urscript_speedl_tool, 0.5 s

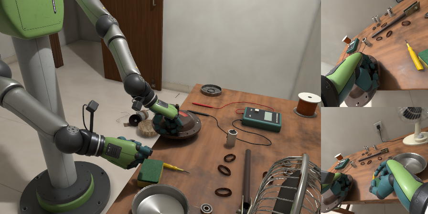R -42 497 618, 53 50 68, 80 -3 -60, 5, tips 18 33 107, 18 61 108, 6 44 74, -10 40 66, -22 39 59. L 39 555 768, 9 100 -1, -99 9 6, 7, tips 18 -31 107, 18 -63 108, 6 -44 74, -10 -40 66, -21 -39 59. Camera 1318, 1 50 87, 100 -1 0

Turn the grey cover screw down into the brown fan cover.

speedl(in_tool([0.000, 0.000, 0.000, 0.00, 0.00, 0.00]), a=5) # right
rq_move(242) # right
set_thumb([0.000, 0.000, 0.000]) # right
set_index([0.000, 0.000, 0.000]) # right
set_middle([0.000, 0.000, 0.000]) # right
set_ring([0.000, 0.000, 0.000]) # right
set_little([0.000, 0.000, 0.000]) # right
speedl(in_tool([-0.001, 0.000, 0.002, -0.02, -0.01, -0.05]), a=5) # left
rq_move(252) # left
set_thumb([0.000, -0.008, 0.000]) # left
set_index([0.003, 0.012, 0.000]) # left
set_middle([0.000, 0.000, 0.000]) # left
set_ring([0.000, 0.000, 0.000]) # left
set_little([0.000, 0.000, 0.000]) # left
